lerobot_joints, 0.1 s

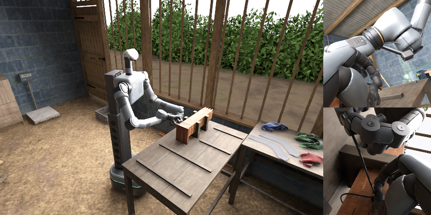R joints 34 37 -77 102 -32 -55 26, 557 -5 915, 80 -34 -50, 42 91 5, 0, tips 16 40 107, 24 49 108, 6 44 66, -13 42 58. L joints 10 16 -10 77 115 -85 -79, 441 30 878, -23 -85 -48, -20 53 -83, 0, tips 14 -43 106, 24 -48 109, 6 -45 63, -14 -43 56. Torso joints 728. Base. Camera 873 -1435 1815, -30 85 -44, 94 34 0
{"right_j1.pos": 34.3, "right_j2.pos": 36.8, "right_j3.pos": -77.5, "right_j4.pos": 102.2, "right_j5.pos": -32.5, "right_j6.pos": -55.3, "right_j7.pos": 25.9, "right_grip.pos": 0, "right_thumb_x.pos": 16.4, "right_thumb_y.pos": 39.9, "right_thumb_z.pos": 106.5, "right_index_x.pos": 24.1, "right_index_y.pos": 49.2, "right_index_z.pos": 108.1, "right_middle_x.pos": 5.6, "right_middle_y.pos": 44.4, "right_middle_z.pos": 65.6, "right_ring_x.pos": -13.4, "right_ring_y.pos": 41.9, "right_ring_z.pos": 58.5, "left_j1.pos": 10.0, "left_j2.pos": 16.2, "left_j3.pos": -10.0, "left_j4.pos": 77.5, "left_j5.pos": 114.7, "left_j6.pos": -85.3, "left_j7.pos": -78.8, "left_grip.pos": 0, "left_thumb_x.pos": 13.7, "left_thumb_y.pos": -43.3, "left_thumb_z.pos": 106.4, "left_index_x.pos": 24.0, "left_index_y.pos": -48.3, "left_index_z.pos": 109.0, "left_middle_x.pos": 5.6, "left_middle_y.pos": -45.0, "left_middle_z.pos": 63.1, "left_ring_x.pos": -13.6, "left_ring_y.pos": -43.4, "left_ring_z.pos": 56.1, "t1.pos": 728.2, "forward.pos": 0.0, "left.pos": 0.0, "turn_left.pos": 0.0}

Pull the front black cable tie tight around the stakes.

{"right_j1.pos": 34.3, "right_j2.pos": 36.8, "right_j3.pos": -77.4, "right_j4.pos": 101.9, "right_j5.pos": -32.5, "right_j6.pos": -55.0, "right_j7.pos": 25.9, "right_grip.pos": 0, "right_thumb_x.pos": 18.0, "right_thumb_y.pos": 42.4, "right_thumb_z.pos": 106.2, "right_index_x.pos": 24.1, "right_index_y.pos": 46.6, "right_index_z.pos": 106.8, "right_middle_x.pos": 5.6, "right_middle_y.pos": 44.4, "right_middle_z.pos": 68.6, "right_ring_x.pos": -13.5, "right_ring_y.pos": 41.7, "right_ring_z.pos": 60.1, "left_j1.pos": 9.8, "left_j2.pos": 16.2, "left_j3.pos": -9.9, "left_j4.pos": 77.6, "left_j5.pos": 114.7, "left_j6.pos": -85.3, "left_j7.pos": -78.9, "left_grip.pos": 0, "left_thumb_x.pos": 18.7, "left_thumb_y.pos": -49.2, "left_thumb_z.pos": 103.3, "left_index_x.pos": 23.1, "left_index_y.pos": -41.0, "left_index_z.pos": 103.6, "left_middle_x.pos": 5.6, "left_middle_y.pos": -44.6, "left_middle_z.pos": 63.4, "left_ring_x.pos": -13.4, "left_ring_y.pos": -42.8, "left_ring_z.pos": 56.5, "t1.pos": 728.0, "forward.pos": 0.0, "left.pos": 0.0, "turn_left.pos": 0.0}
